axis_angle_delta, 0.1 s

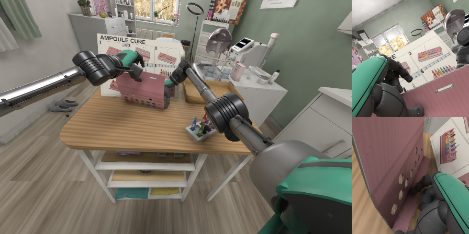R 659 -253 840, -33 27 -90, 64 76 0, 47, tips 15 4 123, 15 88 124, 6 43 74, -10 40 66, -22 39 60. L 681 -183 1004, 43 -52 -73, -62 42 -67, 31, tips 15 -16 124, 15 -79 125, 6 -44 74, -10 -40 66, -21 -39 60. Base. Head -30 28. Camera 184 -45 1202, 63 -44 -64, -48 -87 12

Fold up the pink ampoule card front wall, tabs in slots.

right position: -0.2 0.0 -1.2; rotation: -0.64 0.75 0.13 2.3; gripper: 4.8; thumb: 0.0 0.0 0.0; index: -0.2 0.2 0.0; middle: 0.0 0.0 0.0; ring: 0.0 0.0 0.0; little: 0.0 0.0 0.0
left position: 3.9 -3.1 -0.4; rotation: -0.32 -0.53 0.79 0.4; gripper: 2.9; thumb: 0.0 -0.2 0.0; index: 0.0 0.0 0.0; middle: 0.0 0.0 0.1; ring: 0.0 0.0 -0.1; little: 0.0 0.0 0.0
base: 0.0 0.0 0.0
